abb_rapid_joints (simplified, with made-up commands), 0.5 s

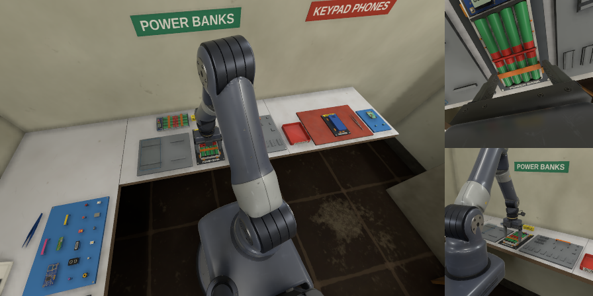R joints -6 48 96 0 37 13, 480 48 820, -1 0 -100, -11 -99 0, 98. Torso joints 512. Base. Camera 9 132 1525, 53 -17 -83, -31 -95 0
MoveAbsJ [-6.3,47.9,96.0,0.3,36.5,12.6], v10, fine, tool0;
g_MoveTo 97.7;
Set_torso [512.0];
Set_base [0.0,0.0,0.0];

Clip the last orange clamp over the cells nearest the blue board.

MoveAbsJ [-1.8,46.2,93.5,0.1,40.9,8.1], v100, fine, tool0;
g_MoveTo 101.7;
Set_base [-0.1,-0.1,0.0];
